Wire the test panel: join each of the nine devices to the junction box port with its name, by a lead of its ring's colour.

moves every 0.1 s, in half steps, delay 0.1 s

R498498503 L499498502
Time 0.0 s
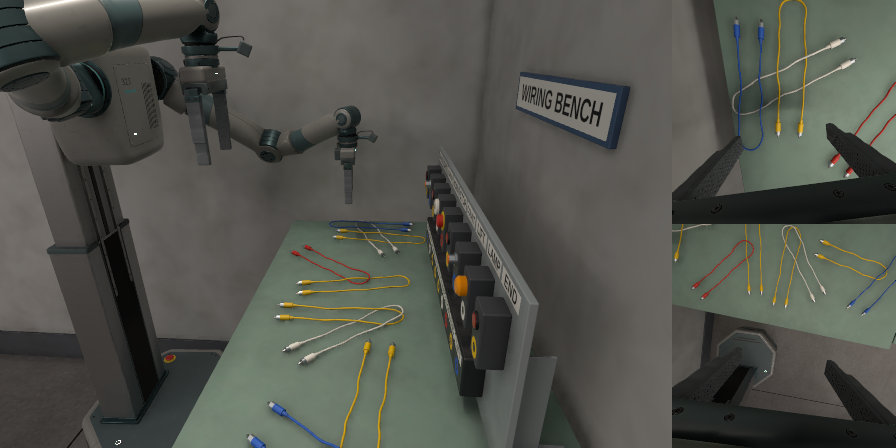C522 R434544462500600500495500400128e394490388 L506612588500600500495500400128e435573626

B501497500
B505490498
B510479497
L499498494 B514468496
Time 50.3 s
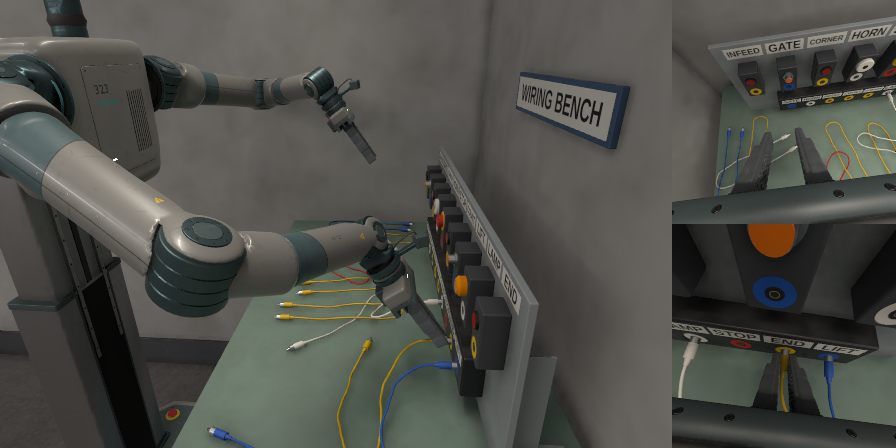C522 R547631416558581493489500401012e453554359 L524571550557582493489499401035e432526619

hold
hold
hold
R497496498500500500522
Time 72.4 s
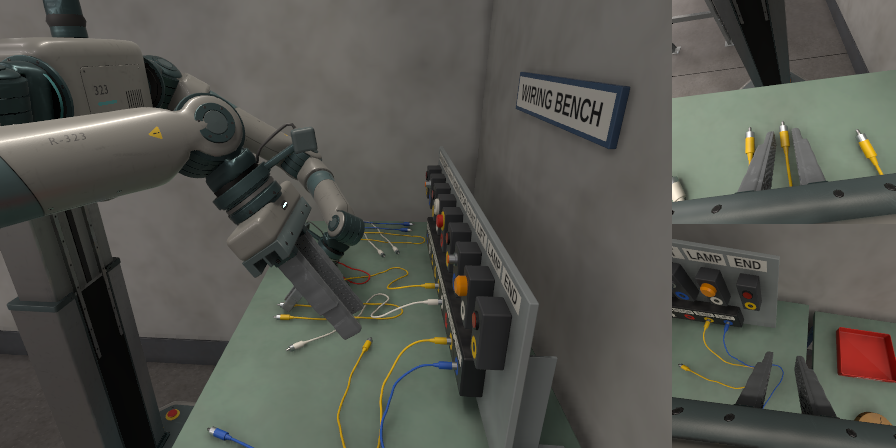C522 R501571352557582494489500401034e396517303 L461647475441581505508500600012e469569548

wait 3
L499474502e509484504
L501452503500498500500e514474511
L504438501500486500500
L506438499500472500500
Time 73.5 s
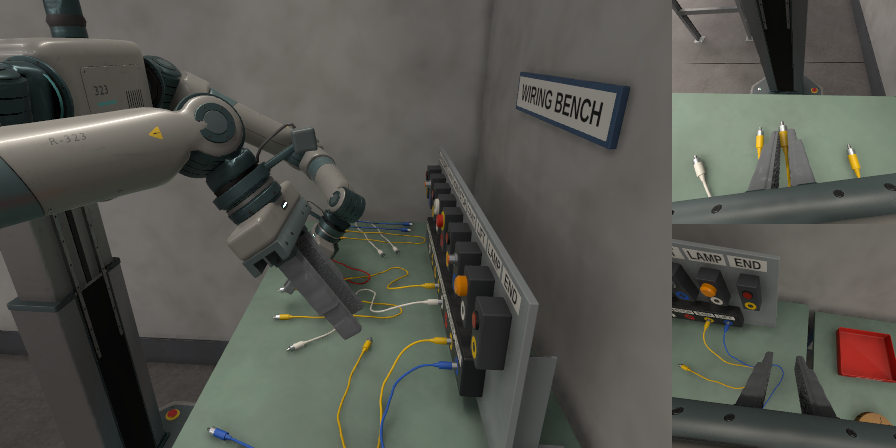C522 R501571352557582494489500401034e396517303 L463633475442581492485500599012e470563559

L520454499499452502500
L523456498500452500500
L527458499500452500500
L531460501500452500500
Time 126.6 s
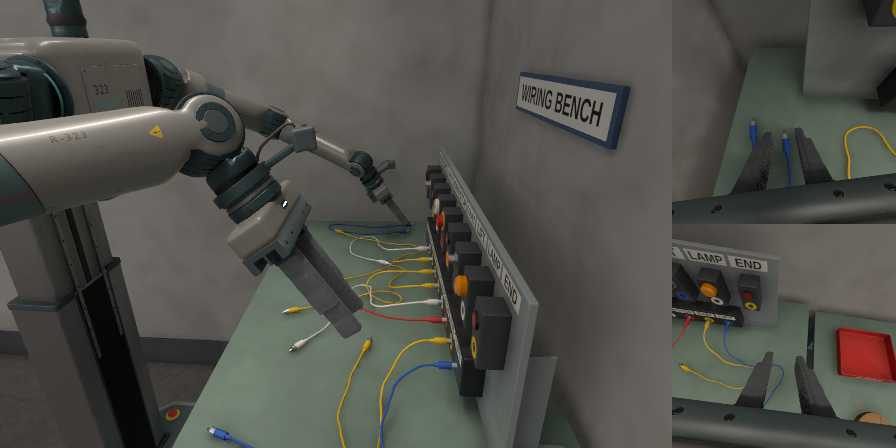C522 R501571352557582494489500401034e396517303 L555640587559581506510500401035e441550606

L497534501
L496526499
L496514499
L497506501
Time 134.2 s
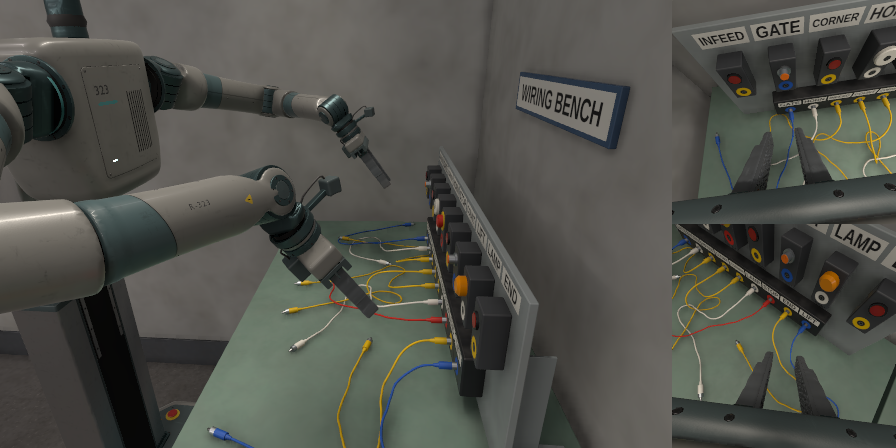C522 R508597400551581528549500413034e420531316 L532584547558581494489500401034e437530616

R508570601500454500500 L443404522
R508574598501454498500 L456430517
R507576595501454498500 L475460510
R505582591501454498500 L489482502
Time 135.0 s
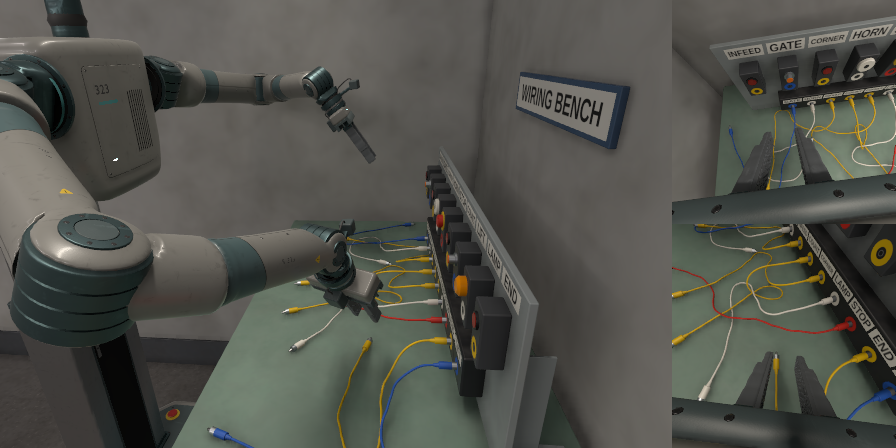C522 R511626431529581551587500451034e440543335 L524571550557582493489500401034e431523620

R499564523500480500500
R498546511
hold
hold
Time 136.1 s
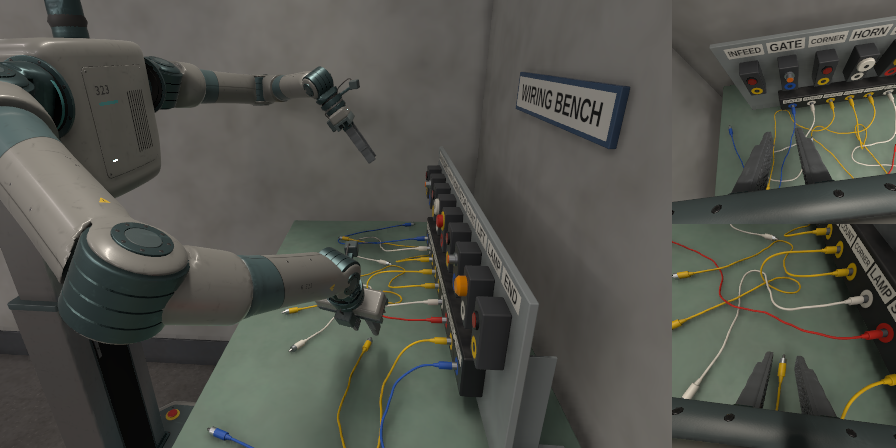C522 R511635434524581553591500459034e443547339 L524571550557582493489500401034e431523620

hold
L497498498
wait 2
R497518498
R498540499
R497550501
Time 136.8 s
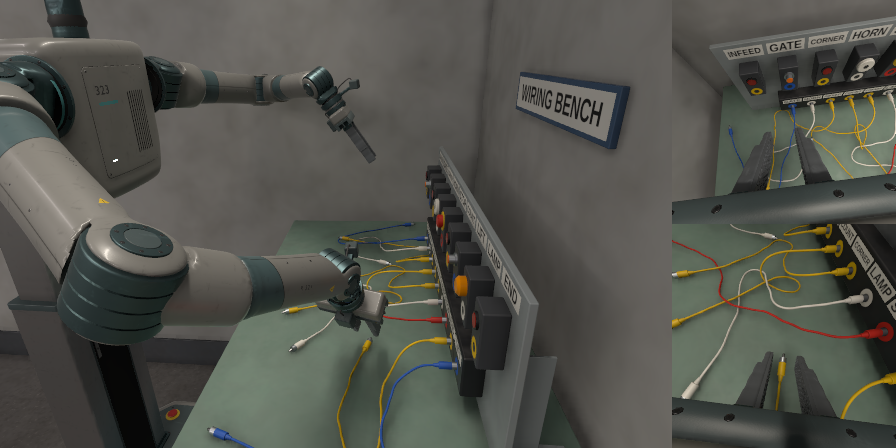C522 R511637434524581553591500459034e442549340 L524571550557582493489500401034e431523620

R497544501
R498534499
R499526497501500498500
R498516499
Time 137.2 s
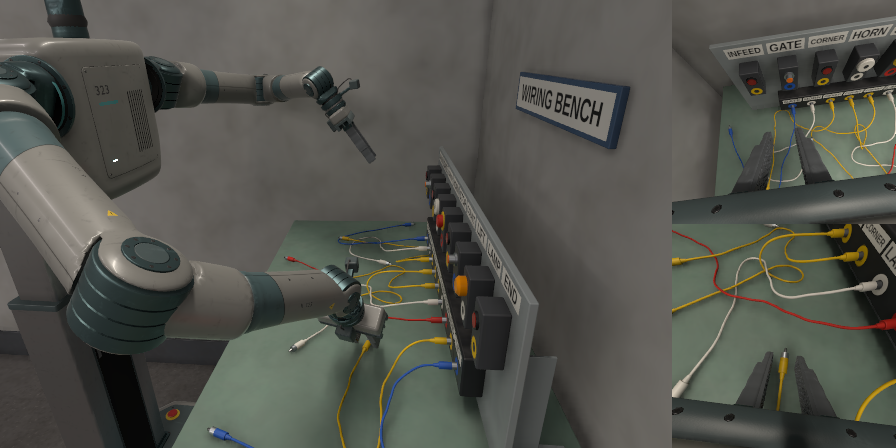C522 R511645434524581553591500459034e442553342 L524571550557582493489500401034e431523620

hold
hold
R498500499500500500466
hold
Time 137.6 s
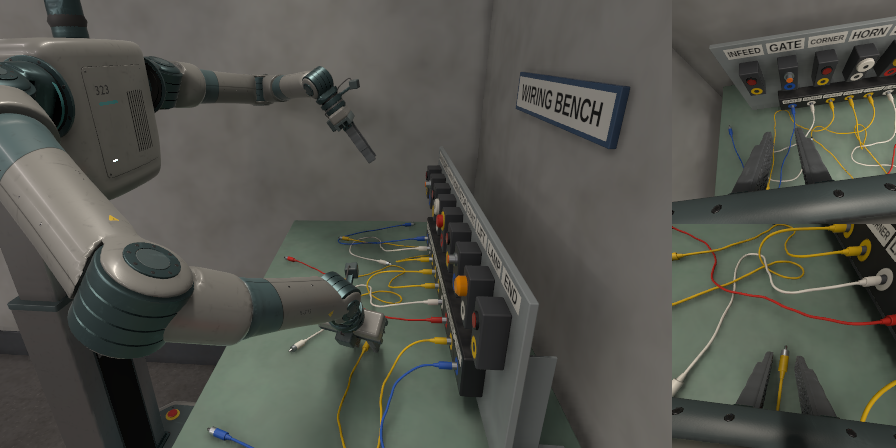C522 R511646434524581554591500459034e442554343 L523571550557582493489500401034e431523620

hold
hold
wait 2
R496478499
R497454498500502500500
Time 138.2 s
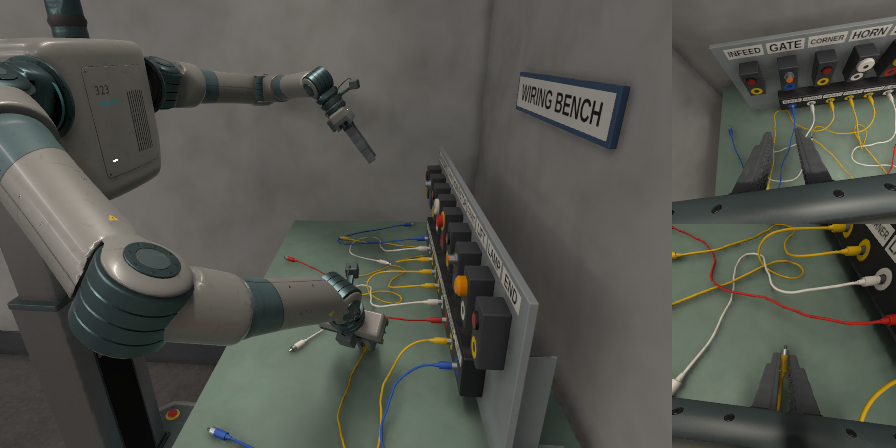C522 R511646434524581554591500459013e442554342 L524571550557582493489500401034e431523620

R500426493500510500500e502456475
R500410486500522500500
R503402478500532500500
R504400469500540500500
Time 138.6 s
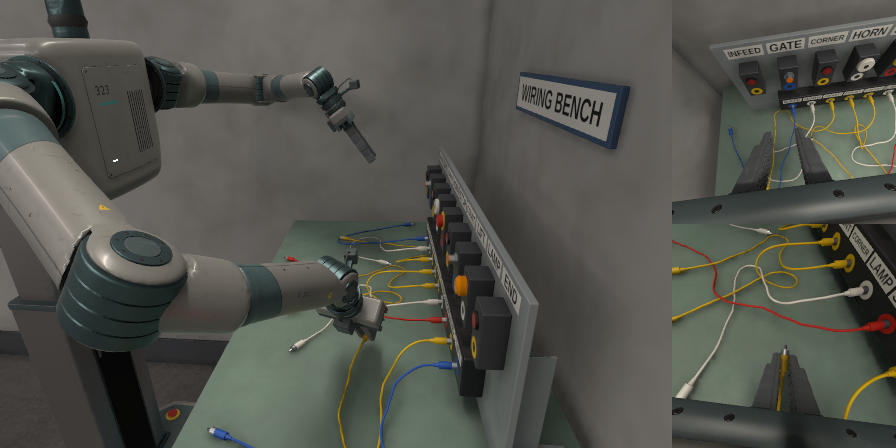C522 R512635432528581551588500452013e441546337 L524571550557582493489500401034e431523620

R505400460500544500500
R506404451500546500500
R509408442500546500500
R509412434500544500500
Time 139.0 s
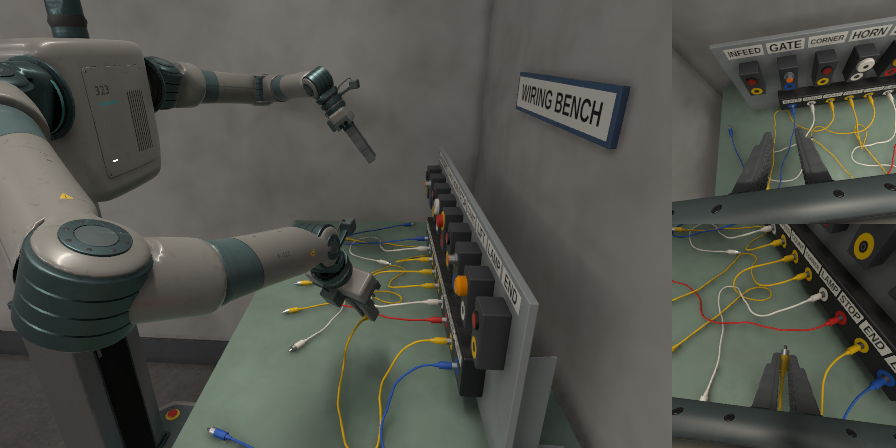C522 R513618426541581542572500431013e436542330 L524571550557582493489500401034e431523620

R512418427500544500500
R512424419501544498500
R513432413500546500500e475472472
R516440410500546500500e477470473
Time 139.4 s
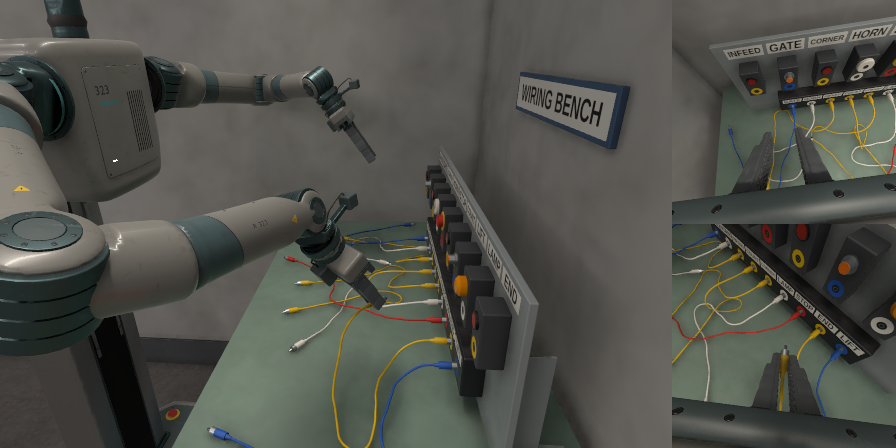C522 R515604413550581530552500414013e430537324 L524571550557582493489500401034e431523620

R520448403500546500500
R524458401500546500500
R530468398500546500500
R537478400500544500500
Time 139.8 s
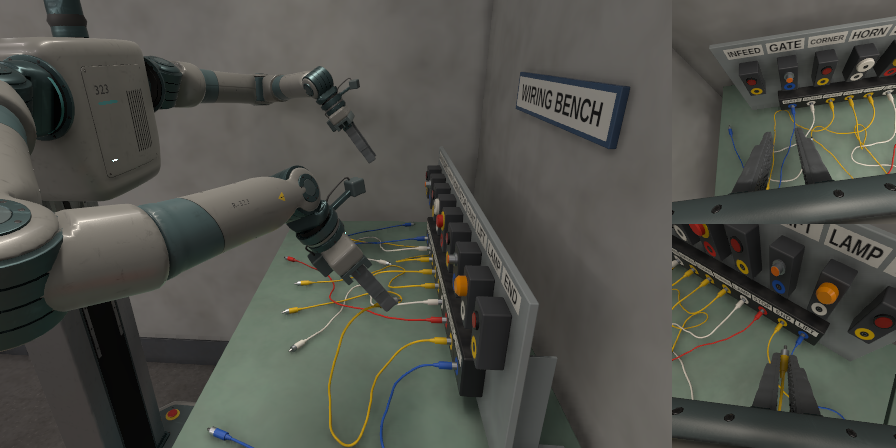C522 R519596397556581516526500404013e427533320 L524571550557582493489500401034e431523620

R545490401498544499500
R553504408498544499500e513500509
R557516427498540499500
R557522446498532499500
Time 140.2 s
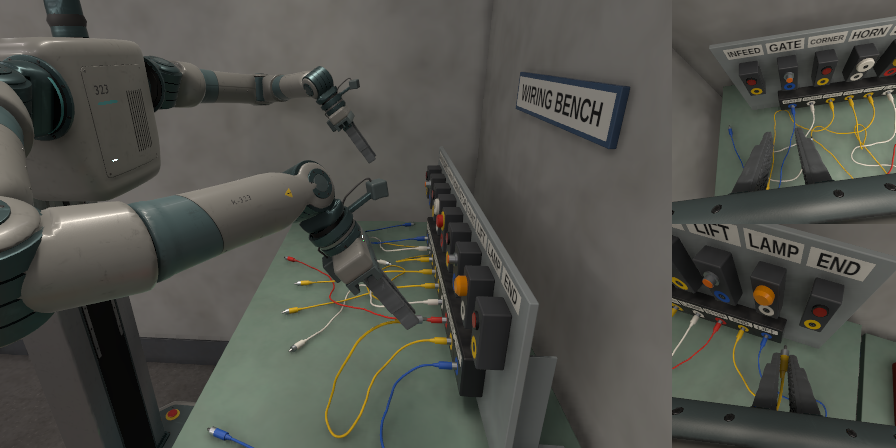C522 R527595380558581500500500400013e428533321 L524571550557582493489500401034e431523620

R548524467
R538522482
R523514491
R509506497501502498500
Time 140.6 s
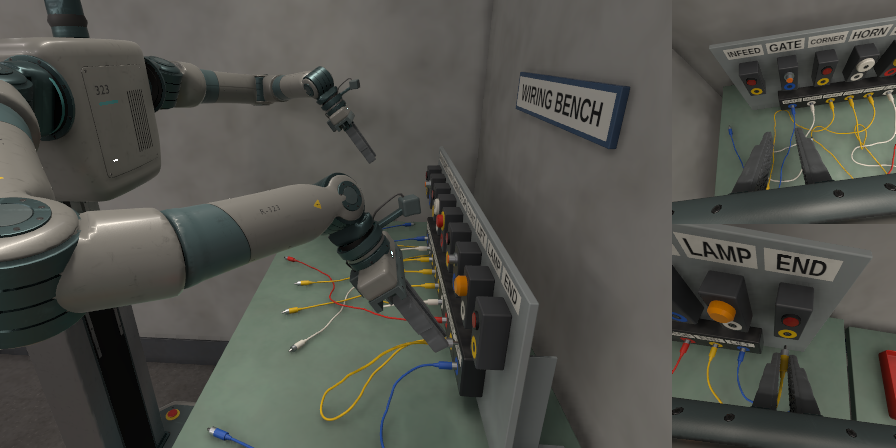C522 R536599374558581494489500401013e432535324 L524571550557582493489500401034e431523620

hold
hold
R497498501500500500500
hold
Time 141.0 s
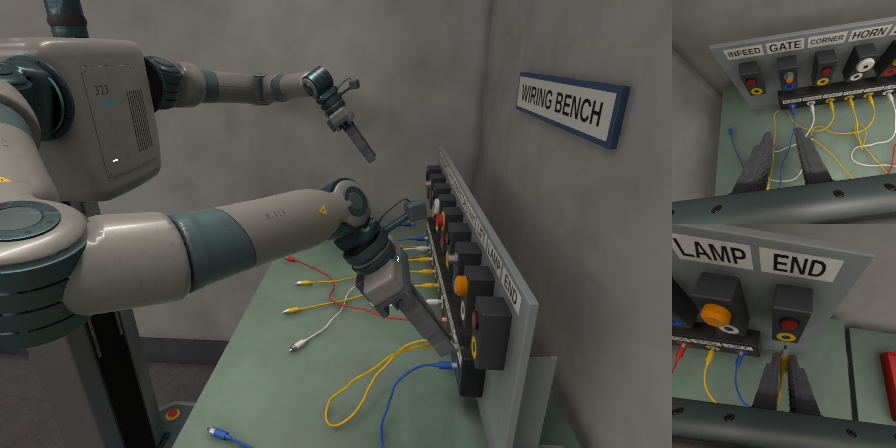C522 R537600374559581494489500401013e432536324 L524571550557582493489500401034e431523620

R503496499
R513496499
R521496497
R523496498
R523496498
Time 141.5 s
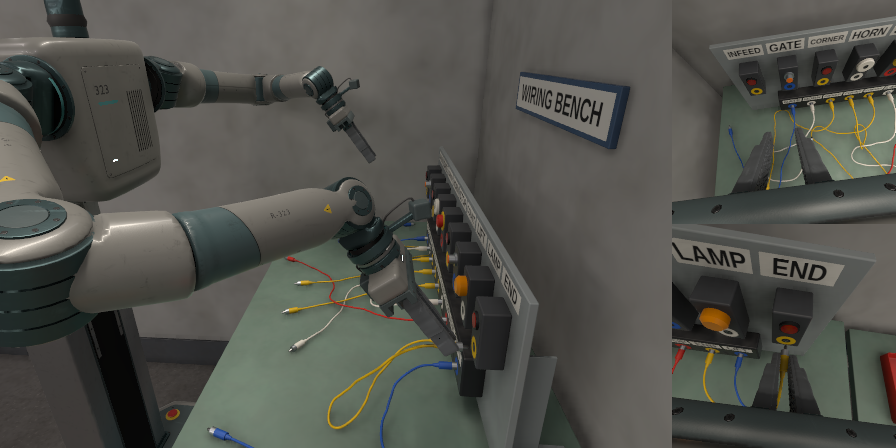C522 R539599374558581494489500401013e433536326 L524571550557582493489500401034e431523620

R524498496
R527496496
R529498495
R532498495
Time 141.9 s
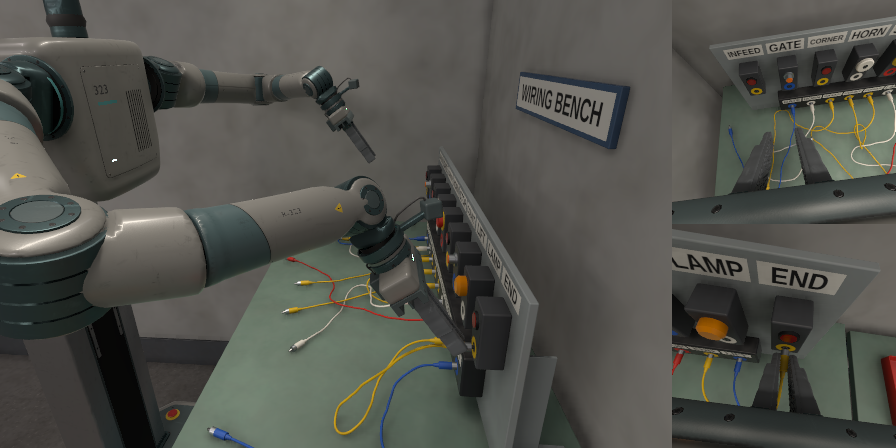C522 R541599374557582494489500401013e436536328 L523570550557582493489500401034e431523620

hold
hold
hold
R508496495
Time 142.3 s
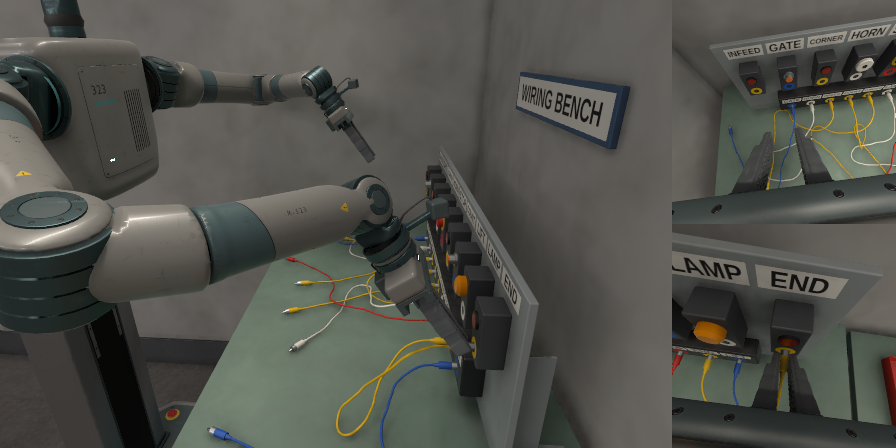C522 R542599374556582494489500401013e436536329 L523570550557582493489500401034e432523620

R497496498
R494496498
hold
hold
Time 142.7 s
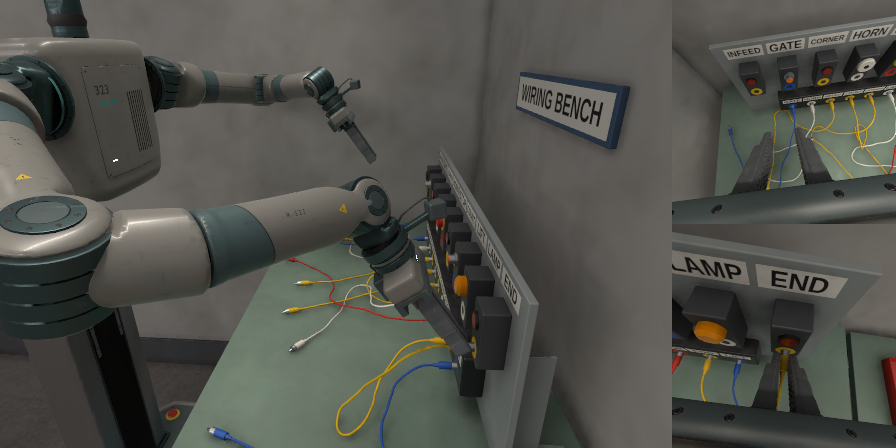C522 R542599374558582494489500401013e435536327 L524571550557582493489500401034e431523620

hold
hold
hold
R496496499499500497522
hold
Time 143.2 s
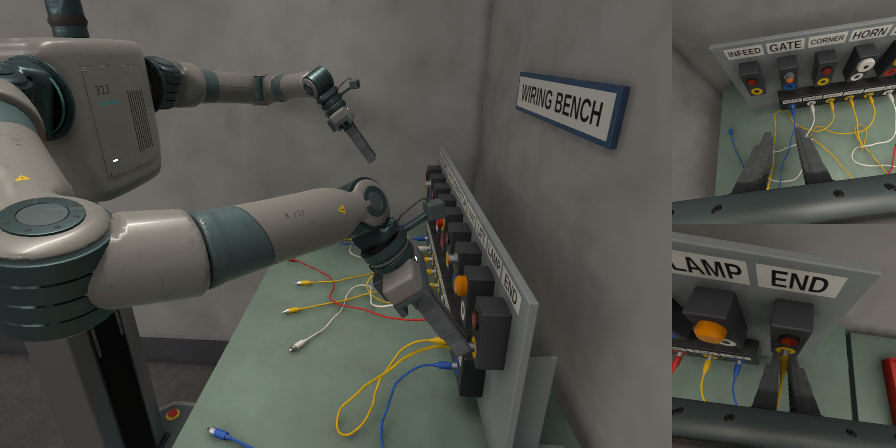C522 R542599374558581494489500401013e435536327 L524571550557582493489500401034e431523620

hold
R496498499500500500500
R489488498e499486494 L500514493
R473468497 L506542483500502500500
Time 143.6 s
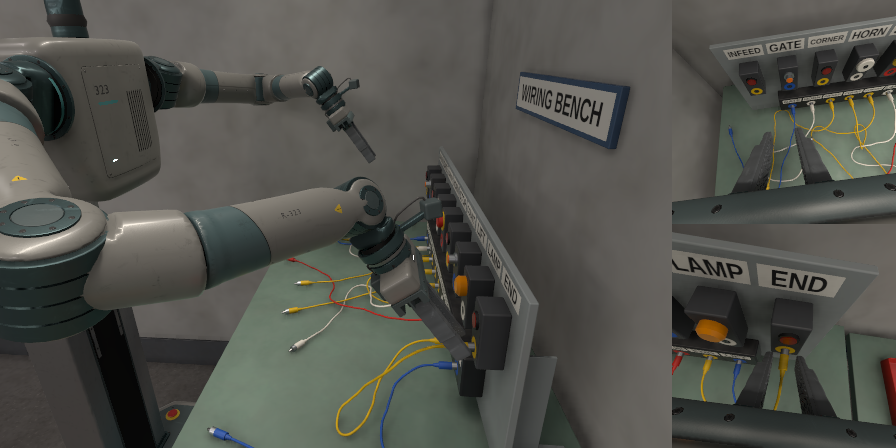C522 R542599374559581493489500401035e434536327 L523571550557582493489500401034e431523620

R452446490 L511576469500510500500e519530486
R431432481 L513600458501518498500e521536483
R416426472 L512616453501526498500
R409428460501500503500 L513622451501530498500
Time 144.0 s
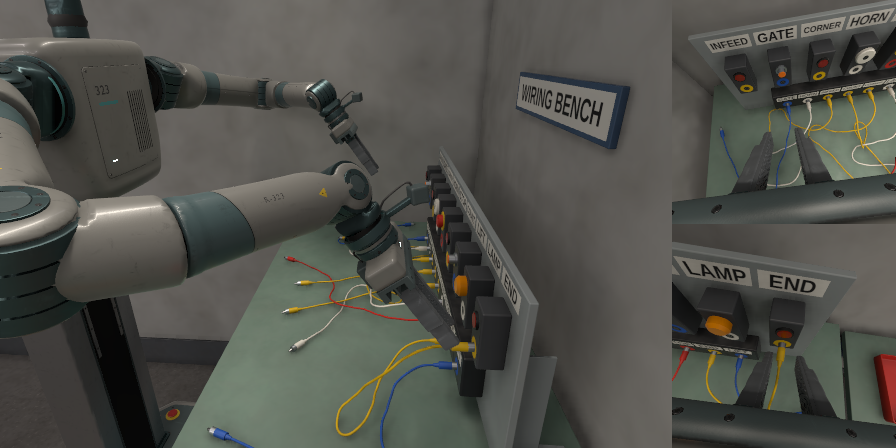C522 R534590372559581493489500401035e428530320 L526584545556582490482500402034e434529618

R407432452 L513626451499532497500
R406440446 L513628454499532497500
R407444442 L511630454498532499500
R407446437501500503500 L511628457498532499500
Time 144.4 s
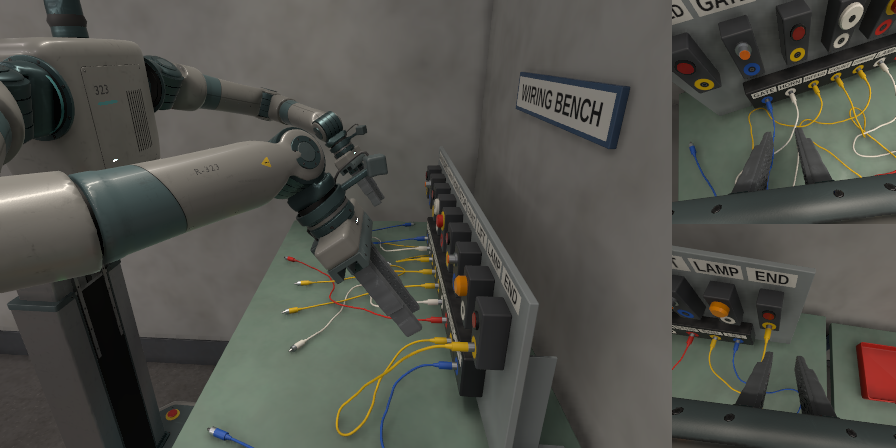C522 R518579364558581493489500401035e413523310 L529606537554581479464500407034e437538613

R412454438 L508622462499530497500
R423462443 L505608470499526497500e522540469
R442472457 L503590478501520498500e520534473
R466484475 L502570489500512500500
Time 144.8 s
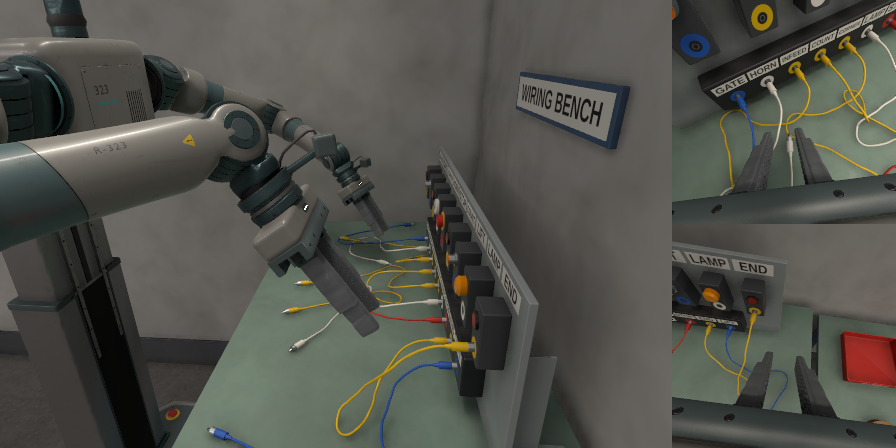C522 R504572353557582494489500401035e398519304 L530627530550581470449500414034e440546608

L502550494500506500500
L500528500
hold
hold
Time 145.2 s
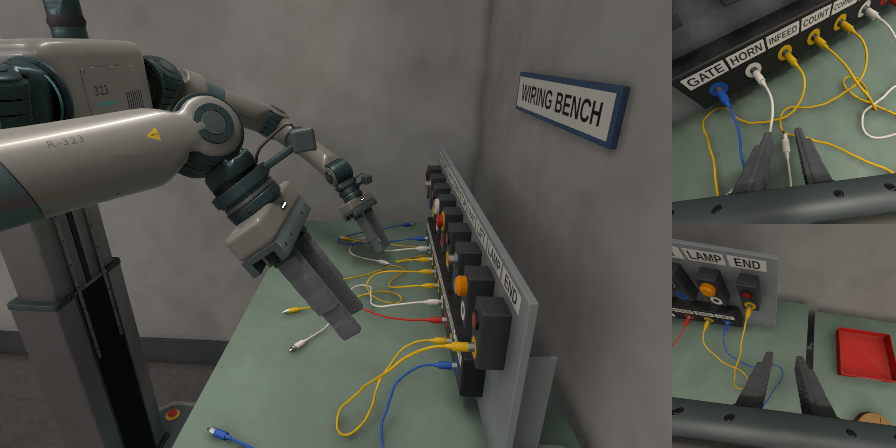C522 R501571351557582494489500401035e396518303 L531635529549581468445500417034e441549606

hold
hold
hold
hold
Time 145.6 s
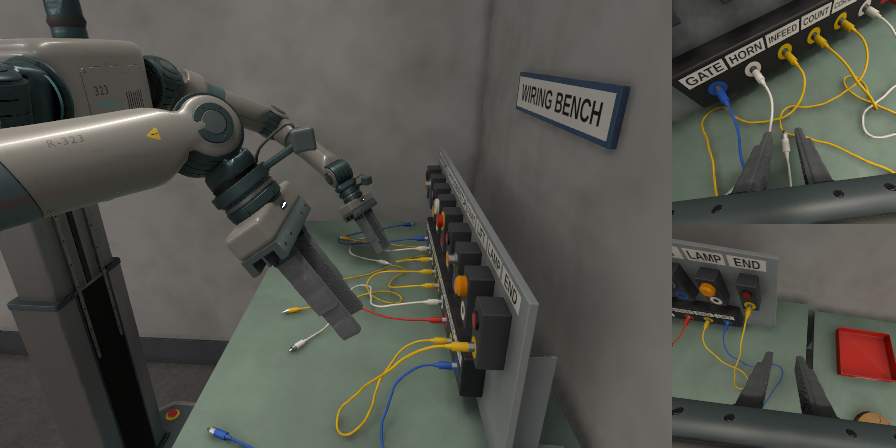C522 R501571351557582494489500401035e396518303 L531636529549581468445500416034e441549606

R499498502 L499498502
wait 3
L498520499
L501540498
L501552498
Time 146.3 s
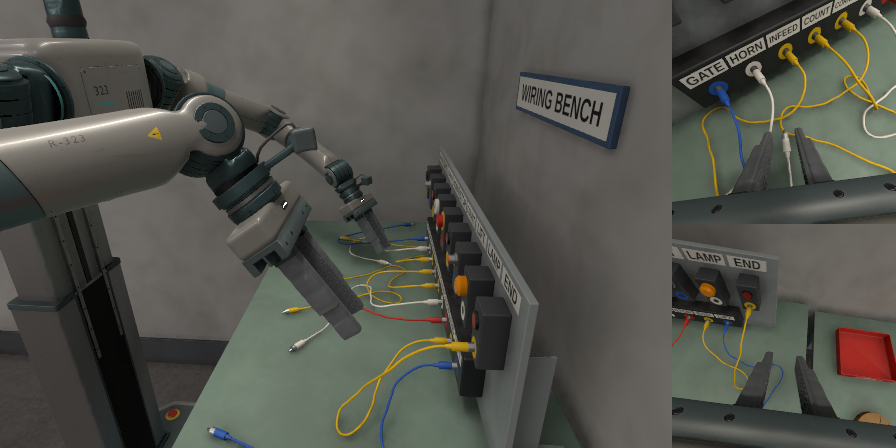C522 R501570351557582494489500401035e396518303 L531637529549581468445500416034e441551606

L502546501
L500536500
L497526501
L497516501
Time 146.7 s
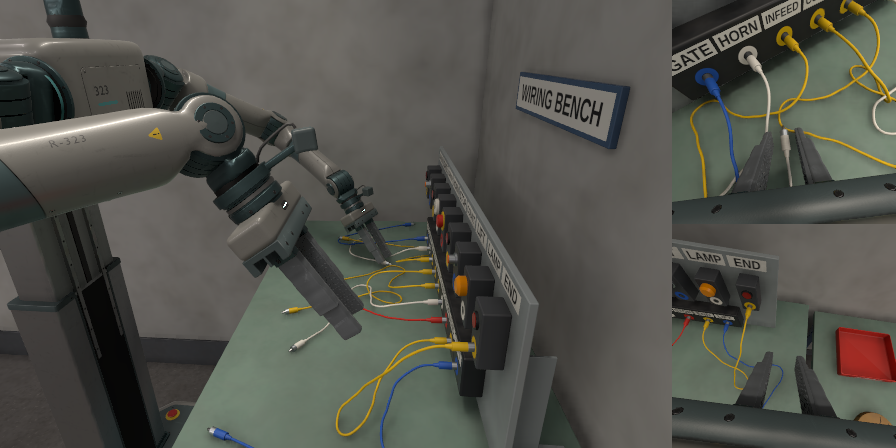C522 R502571351557582494489500401035e396518303 L531645529549581468445500417034e442554603

hold
hold
L498498499500500500466
hold
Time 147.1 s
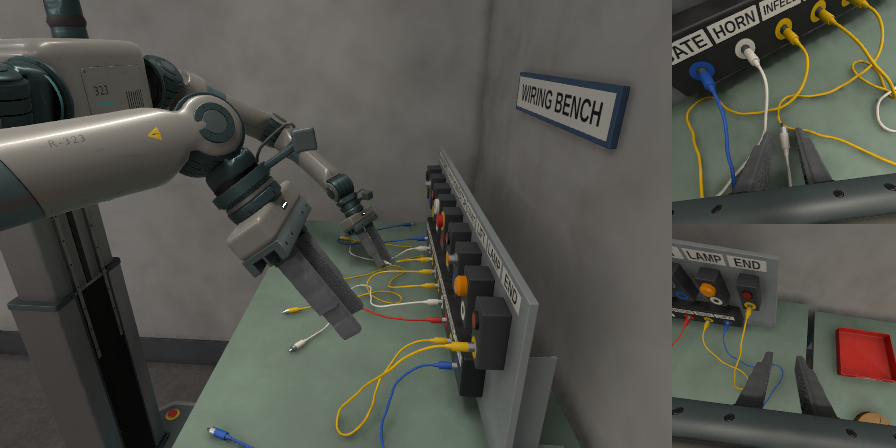C522 R501571351557582494489500401035e396518303 L531647529549581468445500416034e442555603

hold
hold
hold
hold
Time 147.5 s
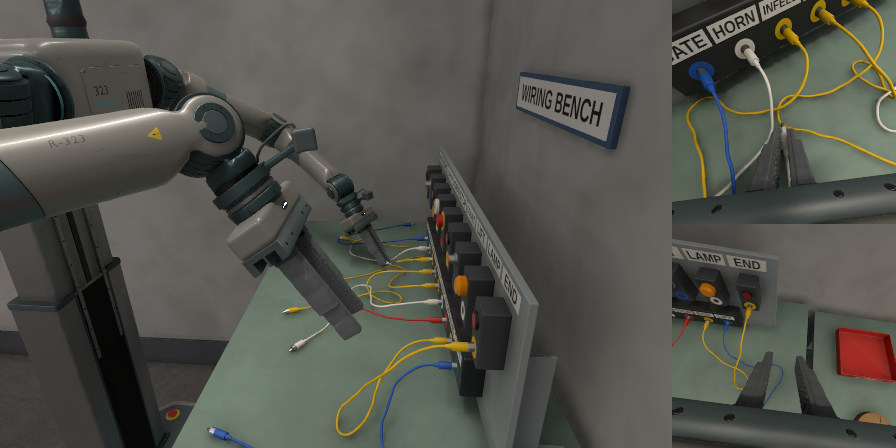C522 R501571351557582494489500401035e396518303 L531647529549581468445500416012e442555603

L498476499
L498454499
L499426494500494500500
L499408490500488500500
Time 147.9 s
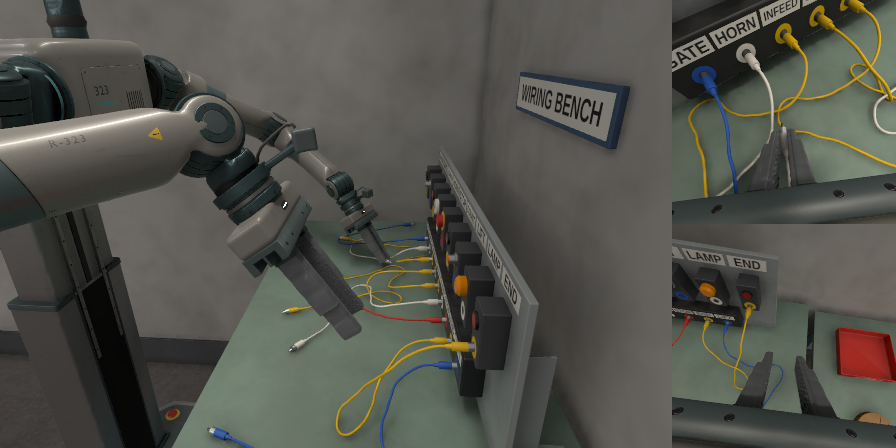C522 R501571351557582494489500401035e396518303 L531642529549581468445500416012e441553605

L499392480500482500500e509470508
L500382471500478500500e516472501
L500380460500476500500e529476488
L502384449500474500500
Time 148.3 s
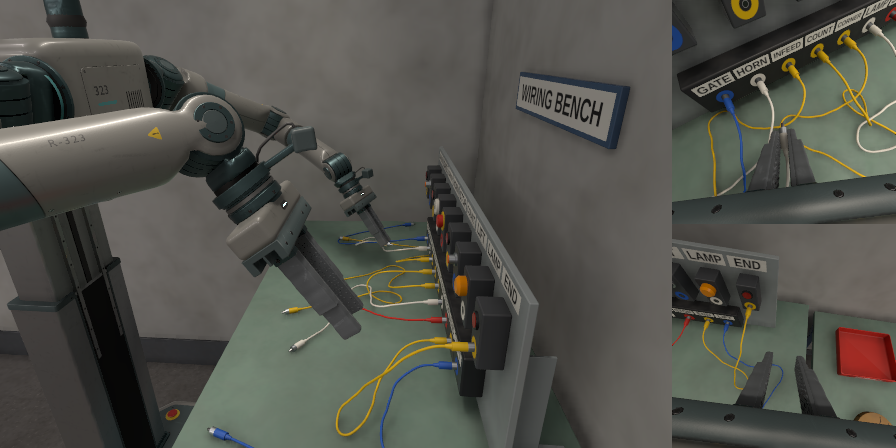C522 R501570351557582494489500401035e396518303 L531624525552581473455500411012e443548605

L505392437500474500500
L512398427500474500500
L517410415500474500500
L524422408500474500500
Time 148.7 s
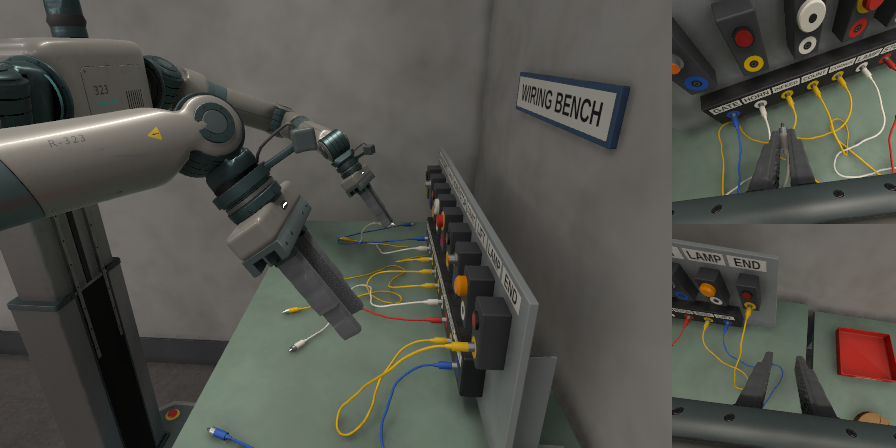C522 R501571351557582493489500401035e396518303 L533606514556581482469500405012e453547597

L535442406500474500500
L549462410501476498500e582508389
L554486428501480498500
L554504449501484498500
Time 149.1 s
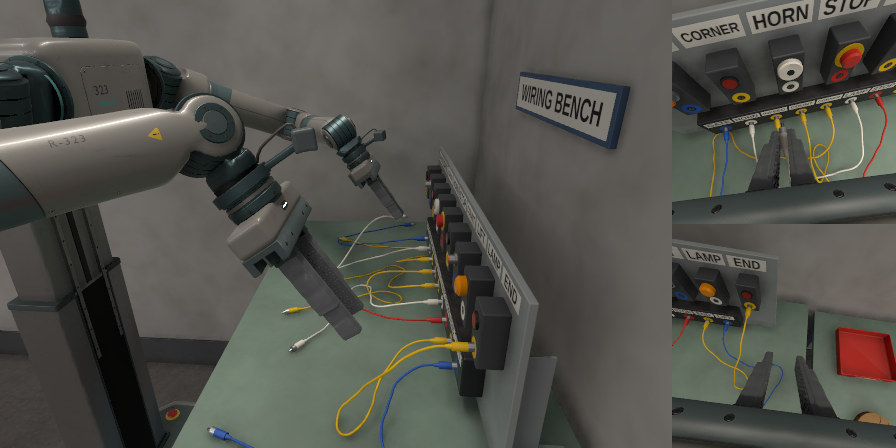C522 R501571351557582494489500401035e396518303 L540597498558581491484500401012e467549580

L547516471
L538518486
L522512495498500499500
hold
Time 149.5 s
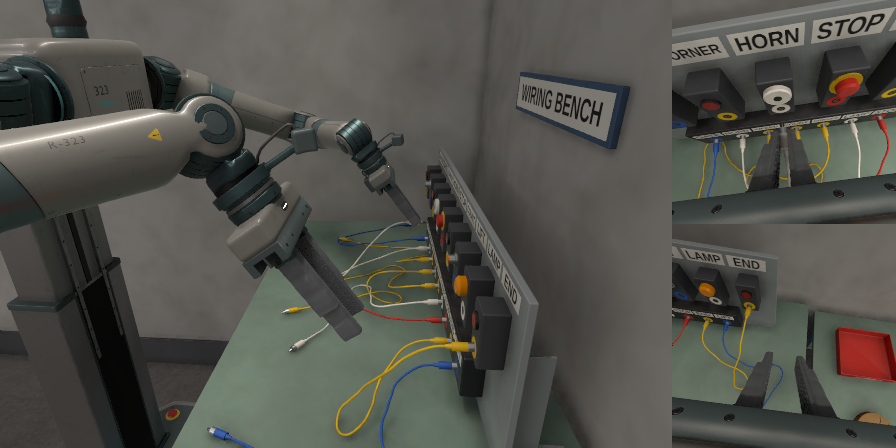C522 R501571351557582494489500401035e396518303 L548599493558581494489501401012e470551572

hold
hold
L512500500
L523500498
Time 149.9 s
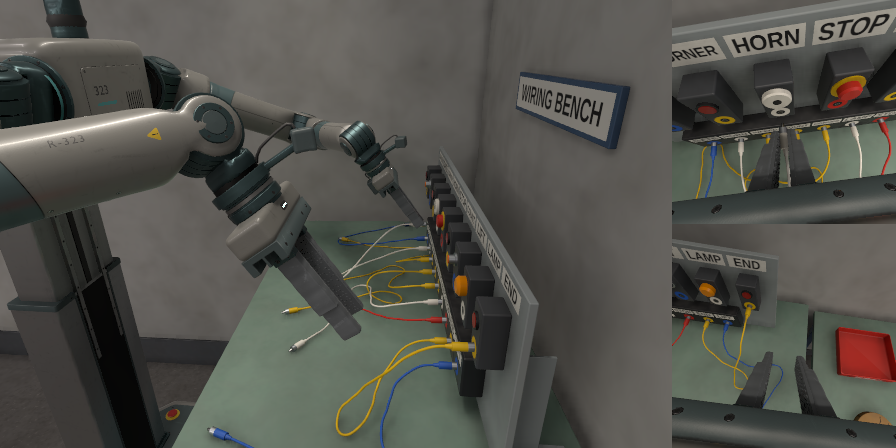C522 R501571351557582494489500401035e396518303 L549600492558581493489500401012e470551572

L527498499
L524498499
L519496500
L514496500
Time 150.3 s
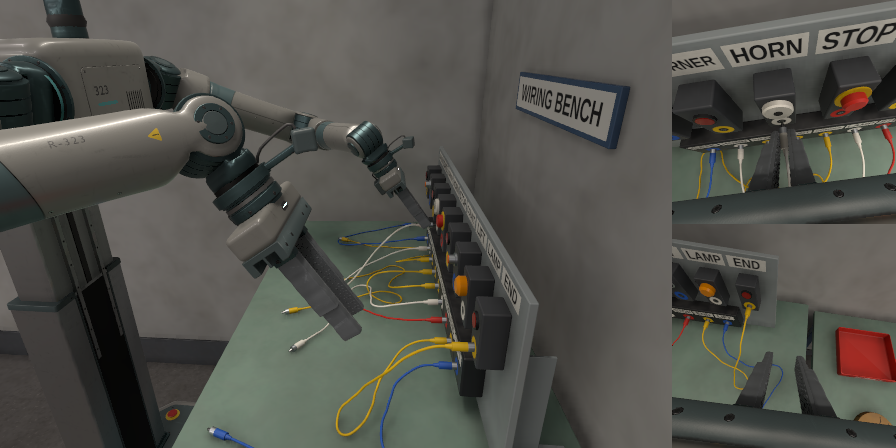C522 R501571351557582494489500401035e396518303 L554600492558581494489500401012e471550570

L510496499
hold
hold
hold
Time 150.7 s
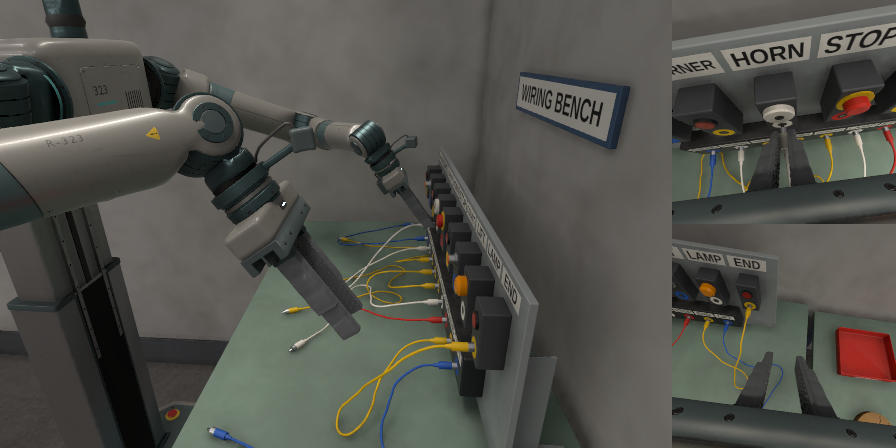C522 R501570351557582494489500401035e396518303 L555600492558581494489500401012e472550569

L510496499
L517496499
L523496498
L528496497
L528498497
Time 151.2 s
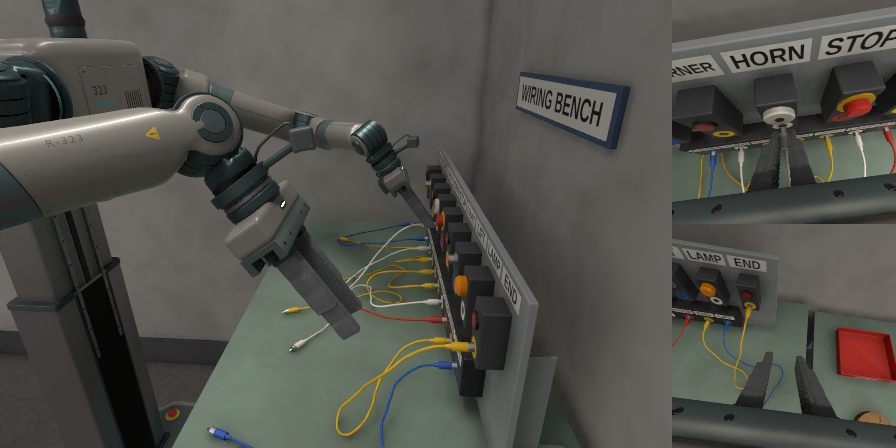C522 R501570351557582494489500401035e396518303 L556600492557582494489500401012e473550568

hold
hold
hold
L509498501
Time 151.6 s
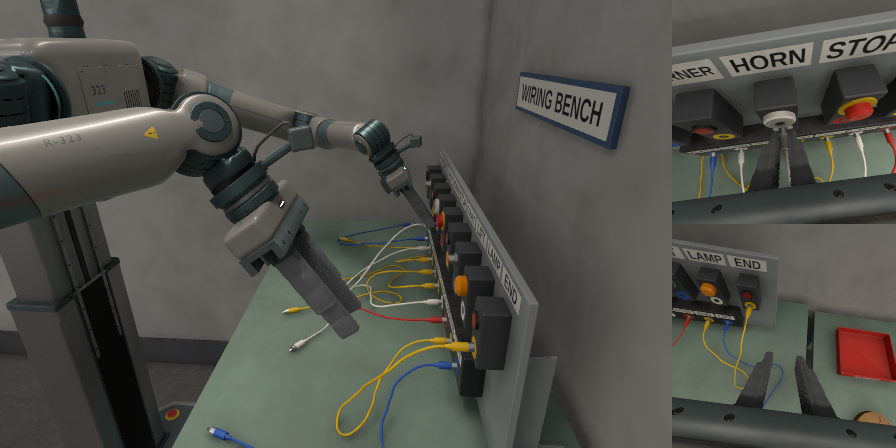C522 R501570351557582494489500401035e396518303 L556600492556583494489500401012e473550567

L499498502
L496498502
hold
hold
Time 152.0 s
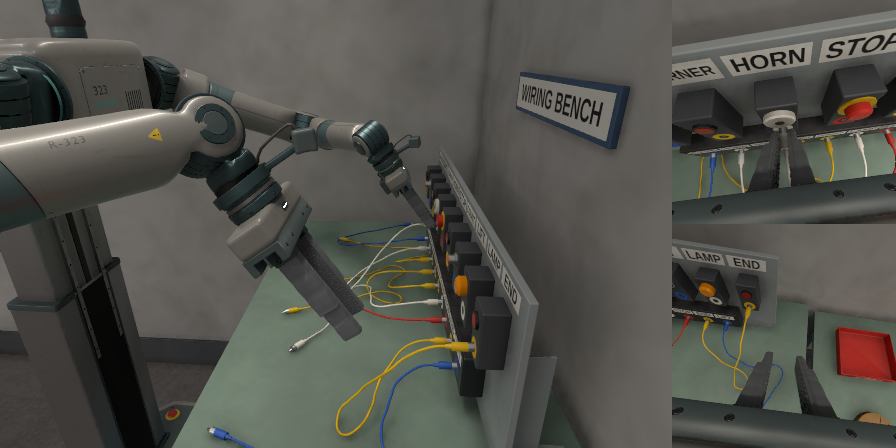C522 R502571351557582494489500401035e396518303 L556600492558581494489500401012e472550568

hold
hold
hold
hold
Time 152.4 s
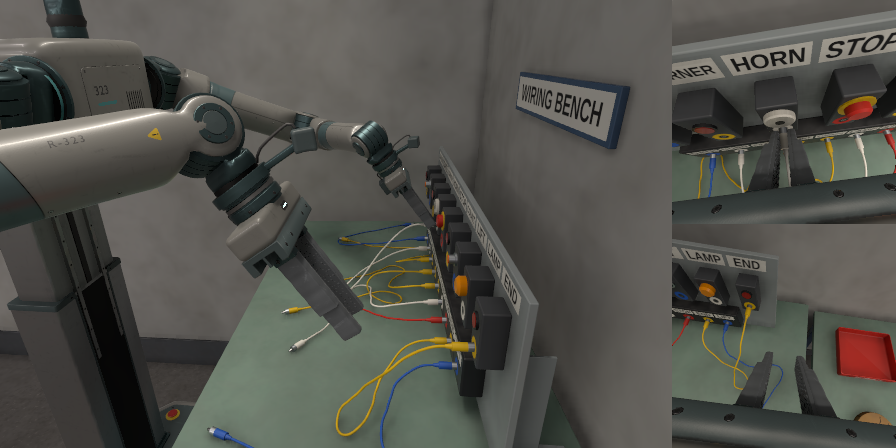C522 R501571351557582494489500401035e396518303 L556600492558581494489500401012e472550569

L497498501500500500522
hold
hold
hold
R495500504 L495494504e502492501
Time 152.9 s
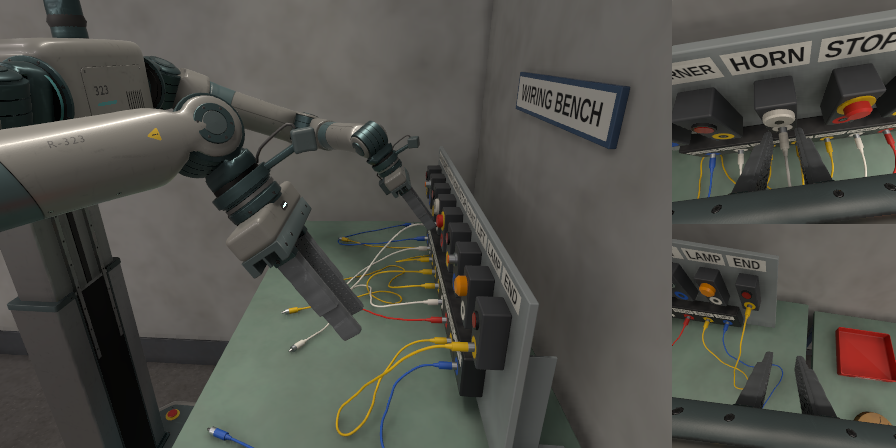C522 R501571351557582494489500401035e396518303 L556600492558581494489500401034e472550568

R478514512500496500500 L480474513e499484516
R460528522500490500500 L461452527e492478535
R453534529500478500500 L441434550e481470559
R454530530500464500500 L433428573e470466576
